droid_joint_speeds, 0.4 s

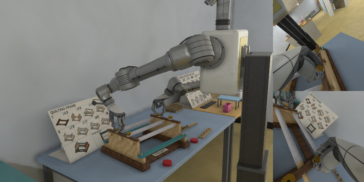R joints 8 56 -40 121 21 -56 44, 512 -300 180, -2 1 -100, 97 25 -2, 20, tips 16 32 134, 26 68 135, 7 68 135, -11 46 60. L joints 69 11 -75 45 100 -102 -141, 617 64 180, -1 -2 -100, 99 -13 -1, 20, tips 16 -32 134, 25 -69 135, 6 -68 135, -11 -47 60. Torso joints 931. Base. Camera -211 1291 739, 48 -85 -22, -87 -49 -3

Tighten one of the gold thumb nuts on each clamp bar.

[-0.06, -0.25, 0.08, 0.00, -0.36, -0.42, 0.43, 0.95, 0.000, 0.000, 0.000, 0.000, 0.000, 0.000, 0.000, 0.000, 0.000, 0.000, 0.000, 0.000, 0.00, 0.00, -0.01, 0.05, -0.03, 0.00, -0.01, 0.95, -0.002, 0.011, 0.000, 0.002, -0.002, 0.002, 0.003, -0.005, 0.000, 0.000, 0.000, 0.000, 0.000, 0.000, 0.000, -0.002]
